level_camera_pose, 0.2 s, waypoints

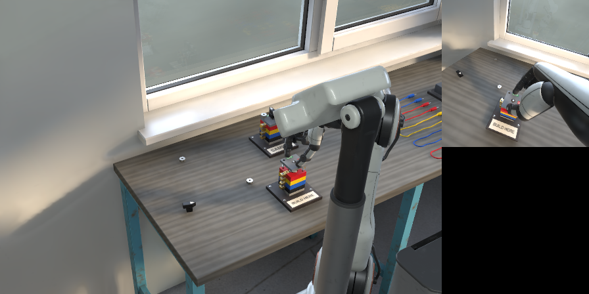R 220 993 1322, -35 92 -19, -51 -2 86, 18, tips 22 40 177, 22 95 178, 9 64 89, -14 61 79, -31 60 72. Base. Camera 1128, 0 59 81, 100 0 0
R555748580465592481449498586018t500500500i500500500m500500500r500500500l500500500 B500500500

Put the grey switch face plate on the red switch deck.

R555749580466592481449498586003t501511497i502488497l501500500
